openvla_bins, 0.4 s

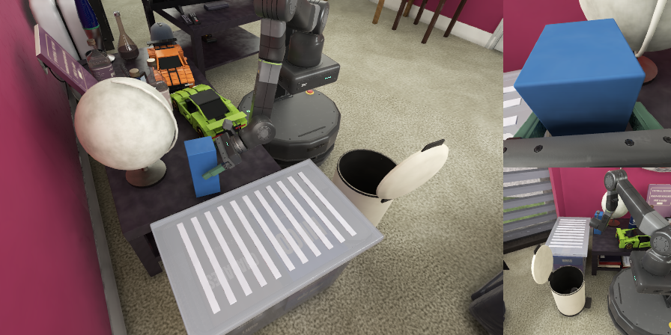R -158 -8 918, -86 50 12, -32 -70 64, 89. Camera 1137, 2 -68 -73

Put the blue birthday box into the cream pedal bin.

134 112 115 145 161 97 205
